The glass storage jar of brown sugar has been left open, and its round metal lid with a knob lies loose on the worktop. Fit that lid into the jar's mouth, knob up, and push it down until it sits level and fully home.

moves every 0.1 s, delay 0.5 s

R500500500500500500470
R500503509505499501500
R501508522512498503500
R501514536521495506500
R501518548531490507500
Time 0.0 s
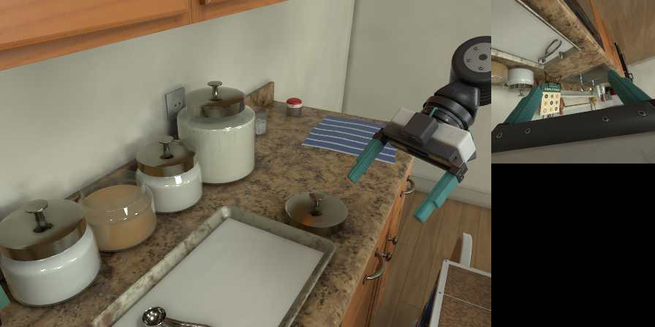C529 R550580370438567460555500416110

R502520551537486506500
R502519549539484504500
R502517546539482501500
R502517544538480499500
R502517542537479497500
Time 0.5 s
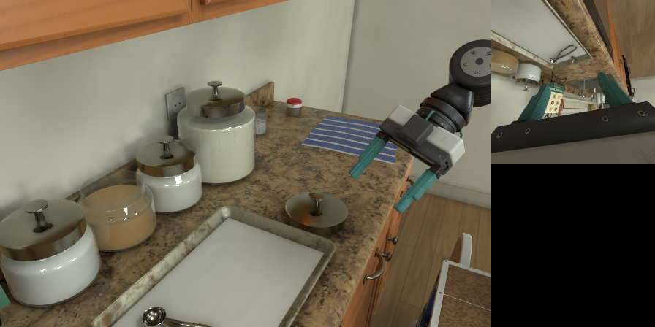C529 R550584382435571473559524423080

R502517541537479495500
R501517540536478493500
R501518541535478491500
R501521542534477489500
R500523542533476488500
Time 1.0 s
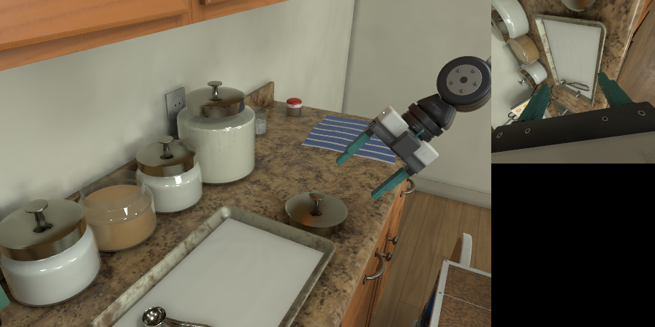C529 R551594408435576503574564481080

R498528542531476486500
R496534543529476483500
R494535535522480485500
R493532520511489491500
R495521509504496496500
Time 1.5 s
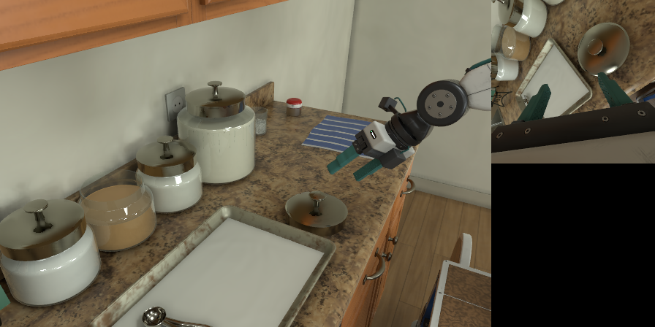C529 R551605430440575526574542552080

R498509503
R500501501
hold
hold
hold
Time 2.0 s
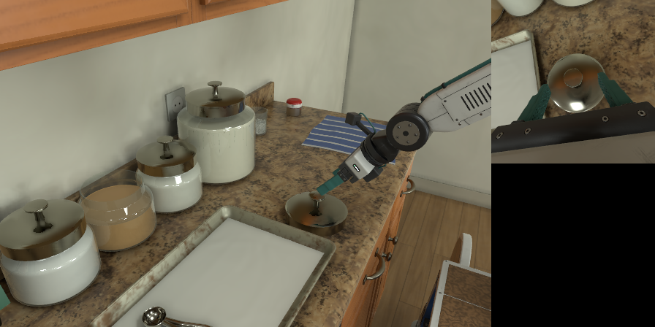C529 R548621446446576535556501583080

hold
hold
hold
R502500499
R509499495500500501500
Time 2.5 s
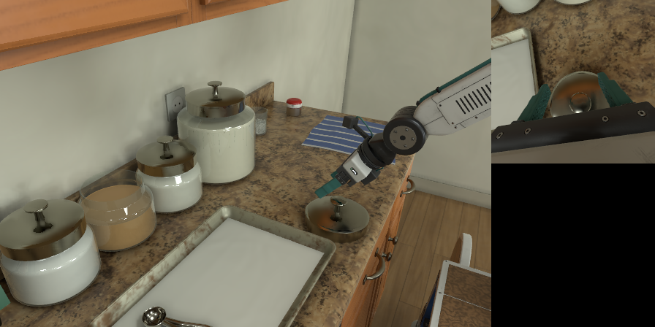C529 R547622447446576536555500583080

R516500491501500502500
R519507489502500503500
R517515491502500503500
R509520496502501502500
R499521501501500502500
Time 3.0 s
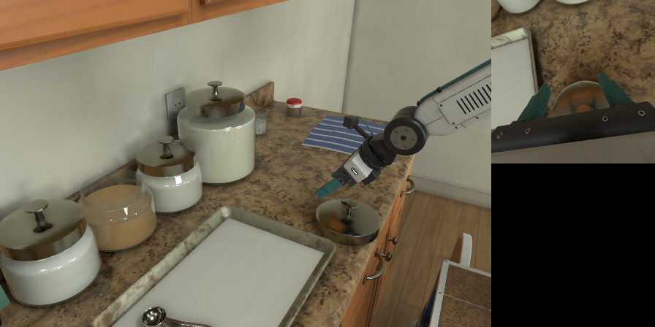C529 R548622446446576536555500583080

R496518503
R497511502
R499505501
hold
R500500500
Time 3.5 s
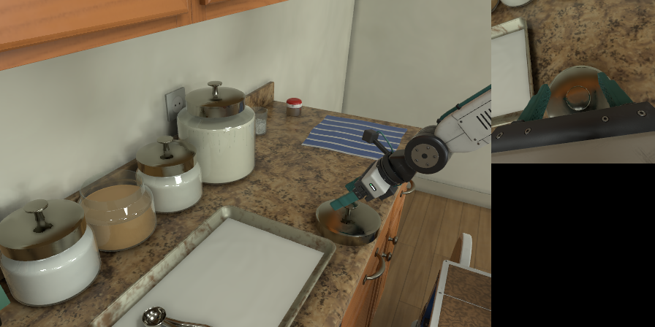C529 R555629443443572539556500583080

R500500500500500500460
R500500500500500500460
R500500500500500500460
R500500500500500500460
R500500500500500500460
R500500500500500500490
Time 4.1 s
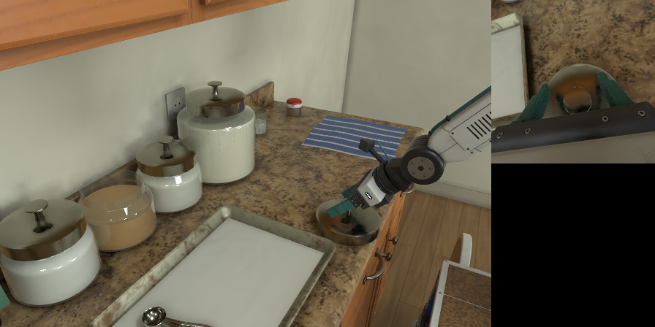C529 R554633443442572538556500583080

R500500500500500500490
R500500500500500500490
hold
hold
hold
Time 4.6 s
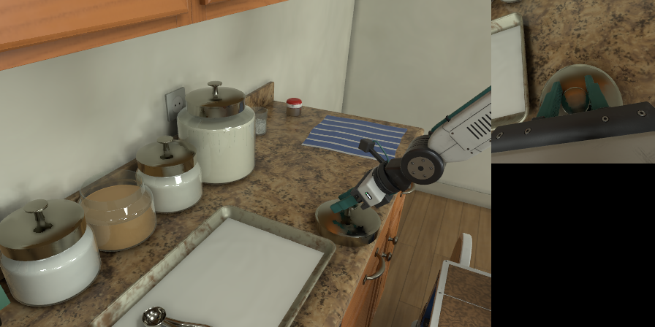C529 R554633443442572538556500583040

hold
R500490500
R499478500
R495464500
R490456498500499500500
R484461497
R479473497500501500500
R476479497500503500500
R474481496500504500500
R466484495500506501500
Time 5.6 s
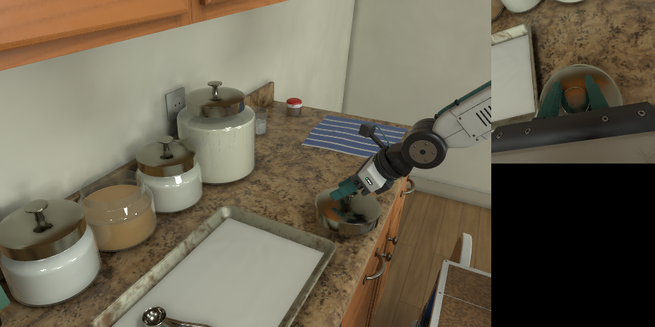C529 R553622443442572538555500583039

R459487494500508501500
R453489493500509500500
R448491493500509500500
R454493493500506501500
R466495494
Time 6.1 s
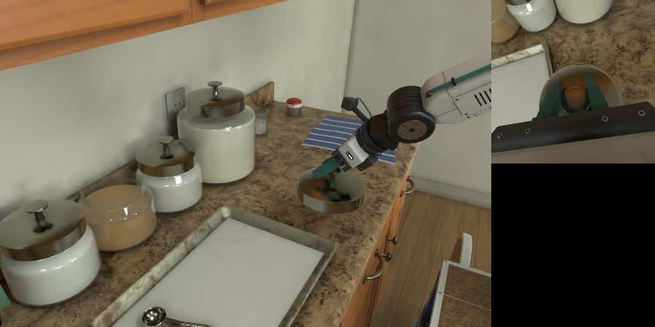C529 R540608441444572541559500581039

R482496497
R493499499
hold
hold
R488497498500498500500
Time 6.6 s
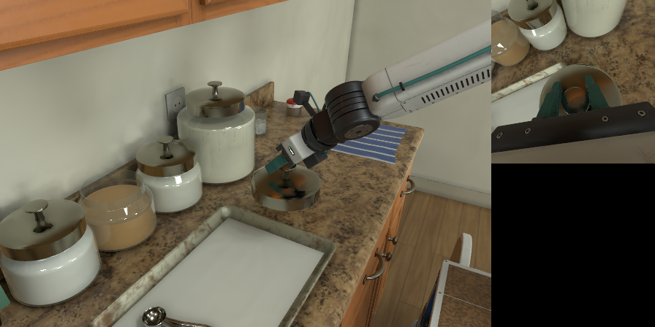C529 R515603437450572549570500572039

R473494495500495499500
R457493492500491499500
R446491491500489500500
R439491491499488500500
R438491492499487500500
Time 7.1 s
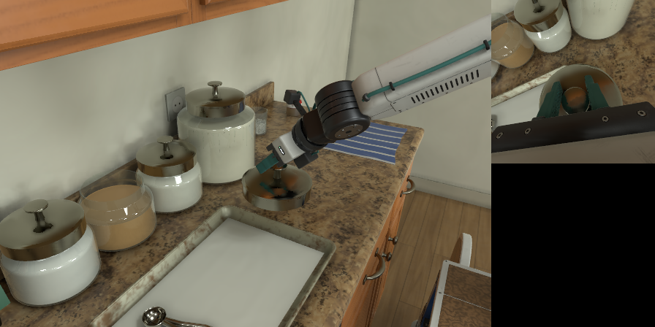C529 R511603436450572548569501572039

R438492496500487500500
R438493499500488500500
R438494502500489500500
R439495504500489501500
R439496507499490501500
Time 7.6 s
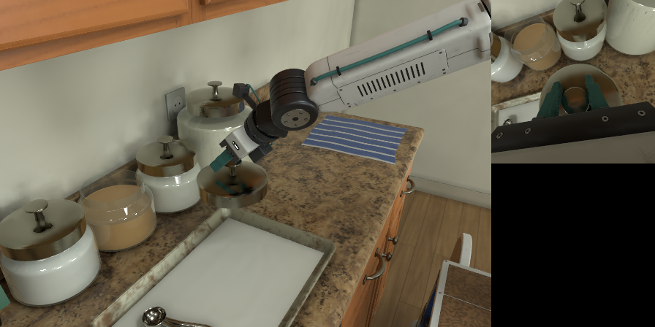C529 R487599432444573539557500582039

R441497510499491500500
R448498511500493500500
R456499511500495501500
R465500510500496501500
R472503509
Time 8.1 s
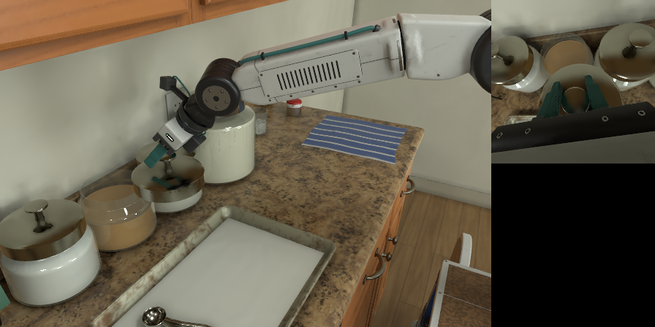C529 R450595431437573524536500593039

R480505506
R485508504
R491508503
R496510502
R500509501
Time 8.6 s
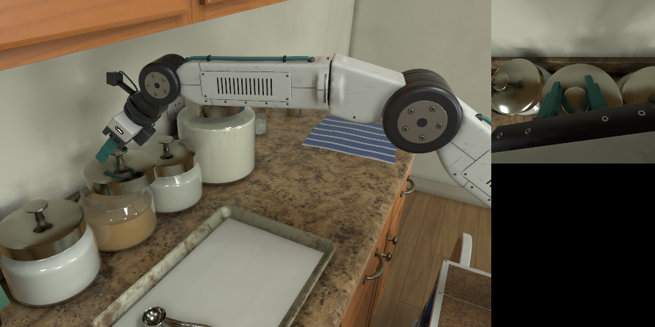C529 R425595436435574516525501597039

R501510500
R501510500
R500509500
R501505500
hold
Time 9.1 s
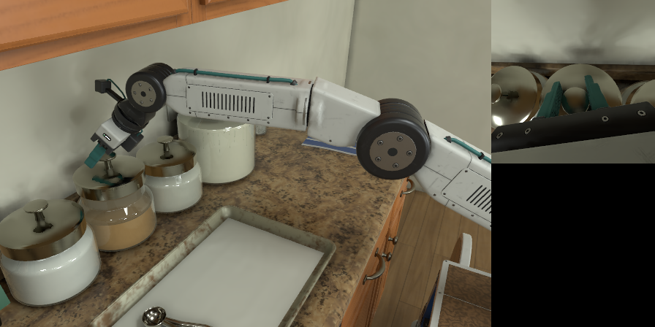C529 R419600438434574517526501597039

R500499500
hold
hold
R501501500
R501504500
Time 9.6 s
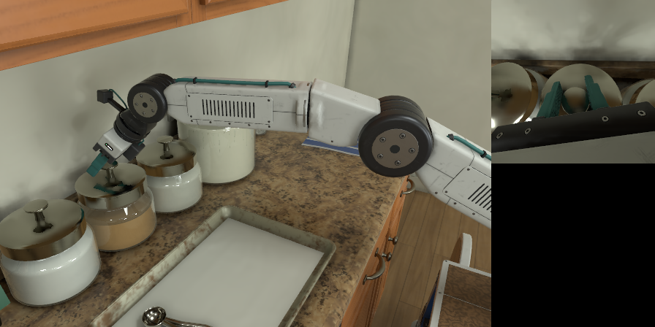C529 R419605438434574517526501597039

R500504500
R500504499
R500504499
hold
hold
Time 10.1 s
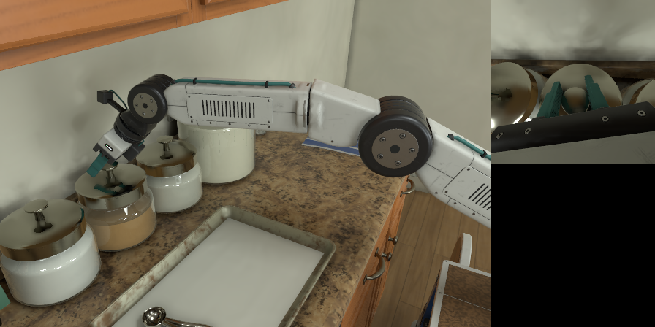C529 R419605438434574517526501597039

R500502500
R500500500499500500536
R500499500
hold
R500499500500500500500
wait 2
R501499499
R507492498
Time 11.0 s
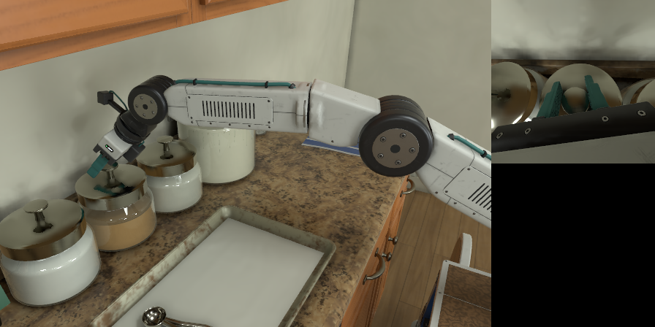C529 R419606438434574517526501597051

R515484496
R525477494
R534477491
R541481489
R544490487
R546496487
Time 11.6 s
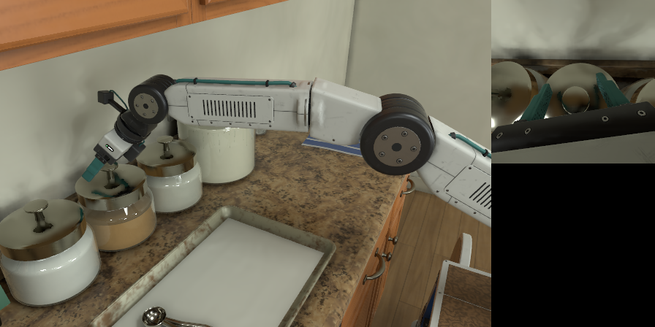C529 R420604437434574517526501597075

R544499488
R535501491
R524501493
R513500496
hold
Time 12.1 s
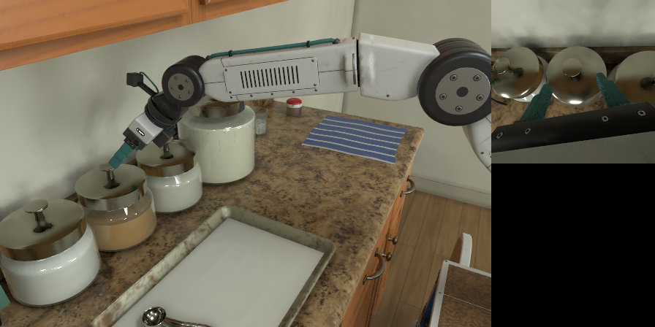C529 R439595433434573517526501597075

hold
hold
hold
hold
hold
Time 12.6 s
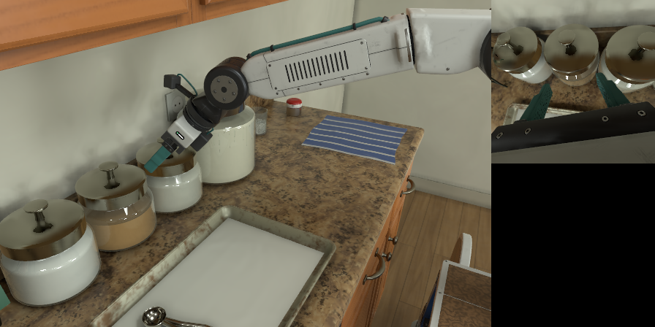C529 R456594428434573517526501597075

hold
hold
hold
hold
hold
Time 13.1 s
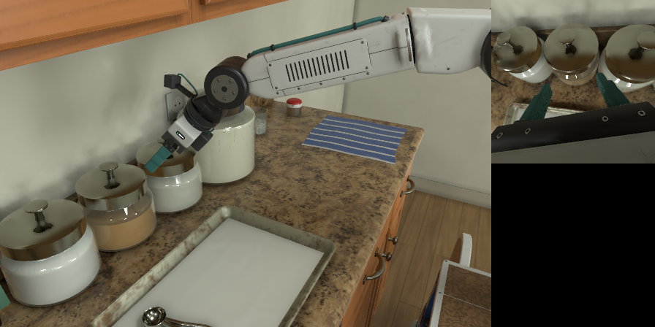C529 R456594428434574517526501597075

hold
hold
hold
hold
hold
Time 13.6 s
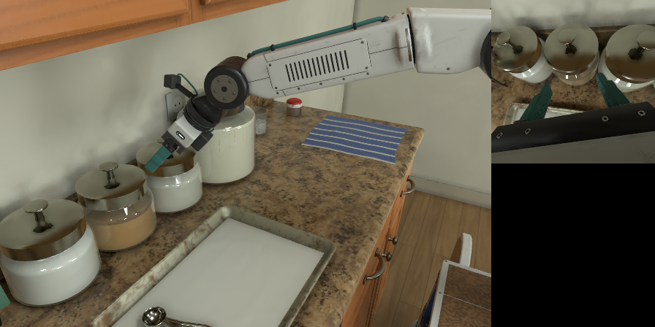C529 R456594428434574517526501597075

done
